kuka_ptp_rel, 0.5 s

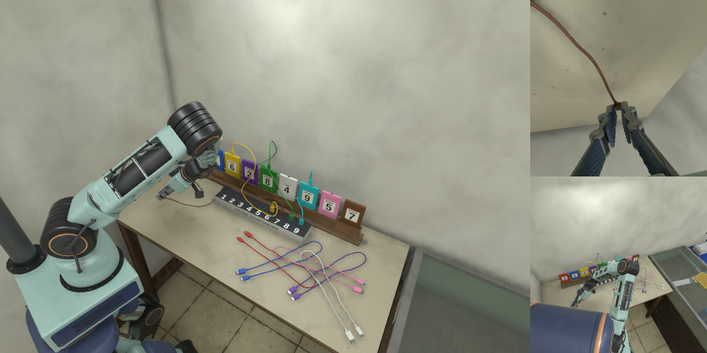R joints 29 52 47 118 10 37 61, 356 242 64, -32 62 -72, -88 -48 -2, 11. Torso joints 347. Base. Camera -19 -635 865, 57 53 -62, 70 -72 3

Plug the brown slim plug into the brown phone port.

PTP_REL {A1 11.82, A2 -15.36, A3 11.19, A4 1.03, A5 3.13, A6 10.36, A7 -1.87}
GRIP(0.0)
